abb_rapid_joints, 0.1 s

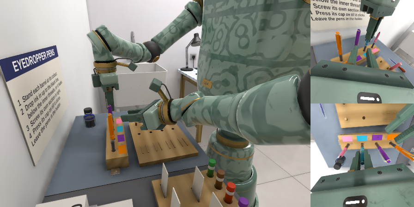R joints 51 9 -53 83 93 -134 -88, 469 -56 132, 0 0 -100, -18 98 0, 11. L joints 57 38 -110 114 -28 -55 -61, 415 22 129, 72 -62 -30, -65 -76 1, 26. Torso joints 449. Base. Camera 451 496 367, -23 -89 -39, -97 25 0
T_ROB_R: MoveAbsJ [50.6,9.1,-53.2,82.5,92.7,-134.1,-88.4], vmax, fine, tool0;
T_ROB_R: g_MoveTo 11.2;
T_ROB_L: MoveAbsJ [57.2,37.7,-109.7,113.5,-28.2,-54.6,-60.7], vmax, fine, tool0;
T_ROB_L: g_MoveTo 25.8;
Set_torso [449.2];
Set_base [0.0,0.0,0.0];

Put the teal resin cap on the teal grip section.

T_ROB_R: MoveAbsJ [50.6,9.1,-53.3,82.6,92.7,-134.1,-88.3], vmax, fine, tool0;
T_ROB_R: g_MoveTo 26.2;
